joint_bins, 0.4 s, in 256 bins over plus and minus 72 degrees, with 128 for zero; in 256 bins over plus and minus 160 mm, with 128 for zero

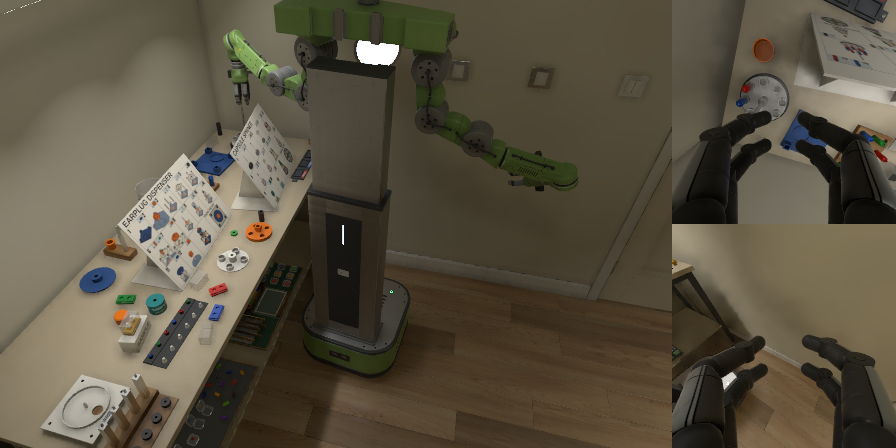R joints 88 7 50 23 109 -149 31, 264 -547 155, 67 51 -54, 60 -80 0, 40, tips 18 -28 147, 18 28 146, -18 28 146, -18 -28 147. L joints 67 7 71 34 58 -146 17, 274 648 268, 1 0 -100, -90 -43 -1, 28, tips 18 22 147, 18 -22 146, -18 -22 146, -18 22 146. Torso joints 819. Base. Camera -1348 -457 1150, 71 29 -64, 37 -93 -1

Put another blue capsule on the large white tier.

128 128 128 128 128 128 128 82 128 128 128 128 128 128 128 128 128 128 128 128 143 135 109 130 114 146 120 56 128 128 128 128 128 128 128 128 128 128 128 128 128 128 128 128
